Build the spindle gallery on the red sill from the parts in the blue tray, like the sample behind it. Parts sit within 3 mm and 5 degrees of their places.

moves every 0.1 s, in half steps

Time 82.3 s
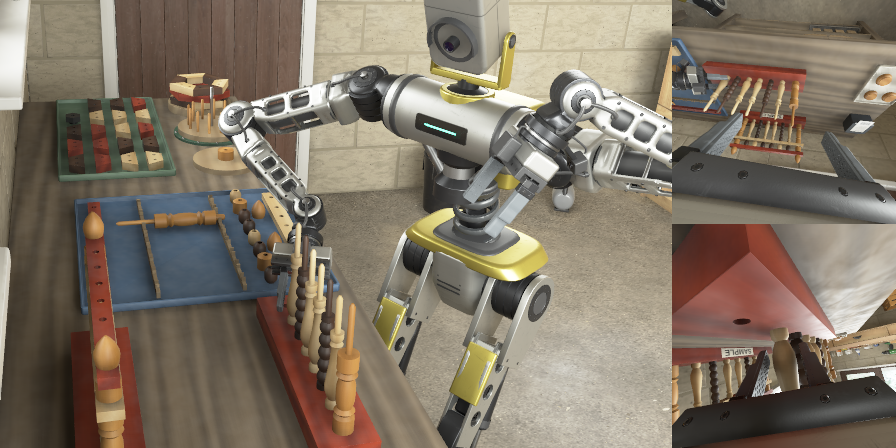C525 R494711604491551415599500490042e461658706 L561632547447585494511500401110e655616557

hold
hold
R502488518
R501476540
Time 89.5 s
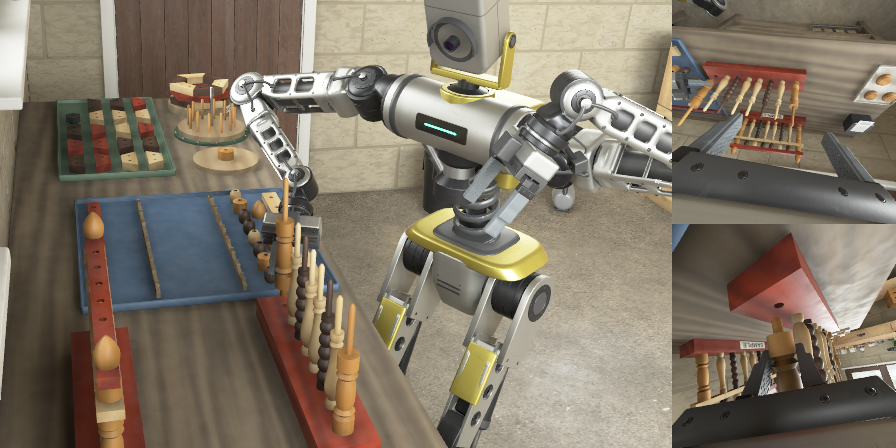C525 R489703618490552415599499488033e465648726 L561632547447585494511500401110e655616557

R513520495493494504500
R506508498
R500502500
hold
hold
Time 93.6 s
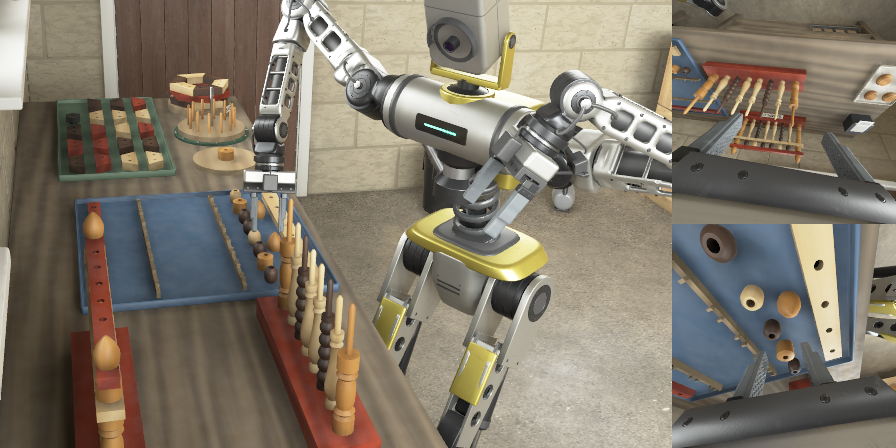C525 R478711689503594466599502514047e492601747 L561633547447585494511500401110e655616557

R550512633530478502500e533444486
R546516609527480504500e519466489
R532524576520486502500e501494496
R516522541511492502500e492508501
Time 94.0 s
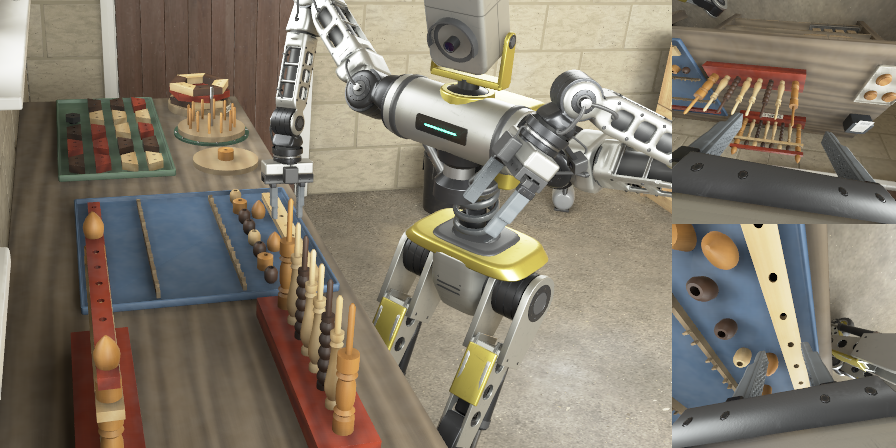C525 R487715712504599484596501527047e496594745 L561632547447585494511500401110e655616557

R505512515e494506502
R501502502502500499500e498502501
R500500500
hold
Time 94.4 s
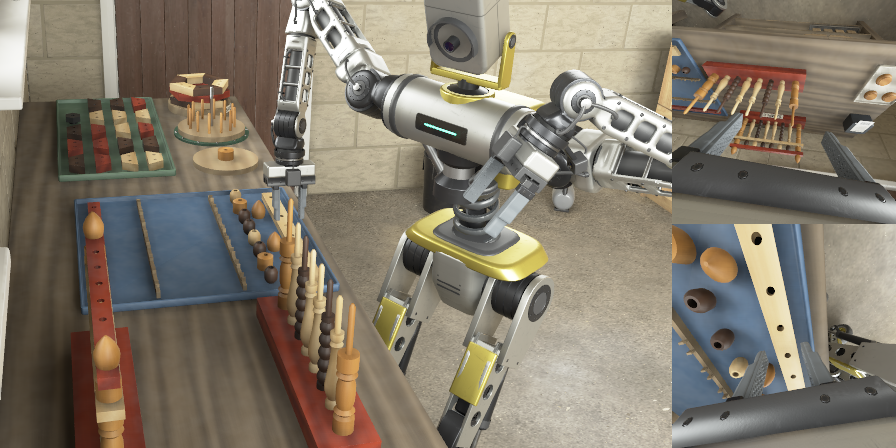C525 R487716714504599487596500528047e495594745 L561632547447585494511500401110e655616557

hold
R499502498
R501516497
R503532497
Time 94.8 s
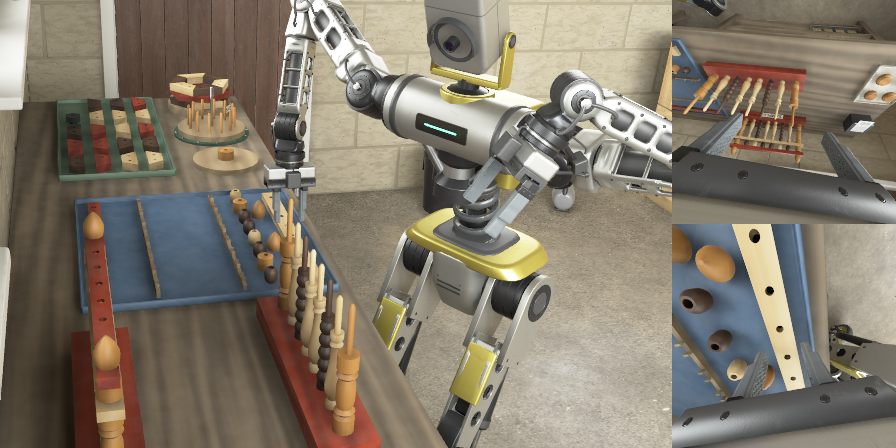C525 R488718714504599487596500528047e495596746 L561632547447585494511500401110e655616557

R501542497
R500542500
R500530500
R500516500
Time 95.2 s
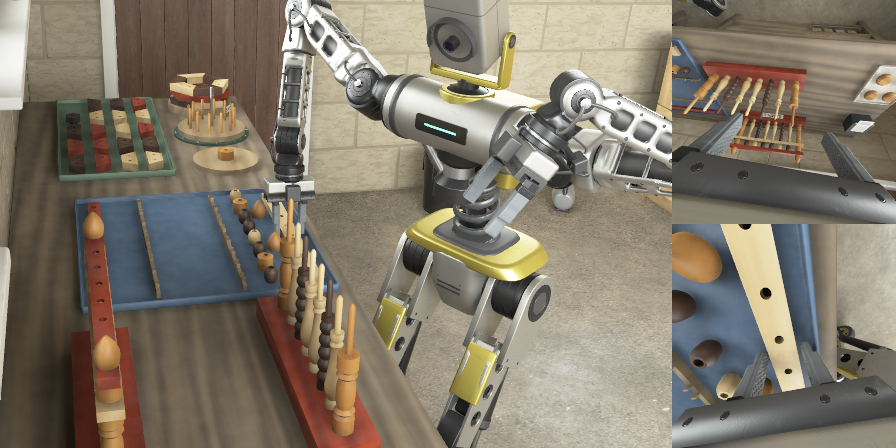C525 R488726713504599487596500528047e492605750 L561632547447585494511500401110e655616557

R500506500
hold
hold
R500500500500500500460
R500500500500500500460
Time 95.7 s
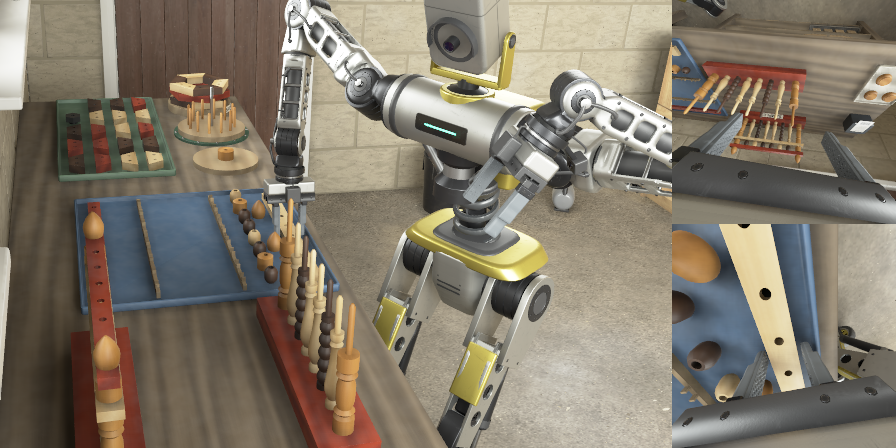C525 R488726713504599487596500528039e492606750 L561632547447585494511500401110e655616557

R500500500500500500461
hold
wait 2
Re508504506
Re520510514
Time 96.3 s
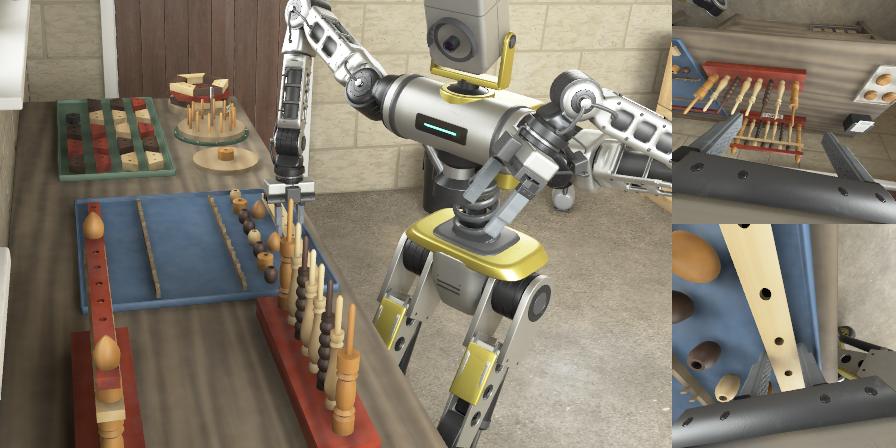C525 R488726713504599487596500528036e493607751 L561632547447585494511500401110e655616557

Re529514522
Re531516523
Re533518522
Re538520523
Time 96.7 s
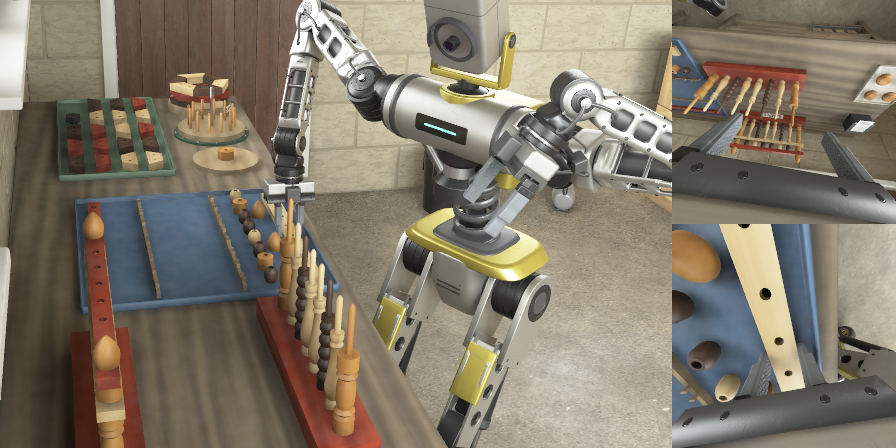C525 R488726713504599487596500528036e499610755 L561632547447585494511500401110e655616557

Re539524522
Re542524524
Re543530521
Re545532520
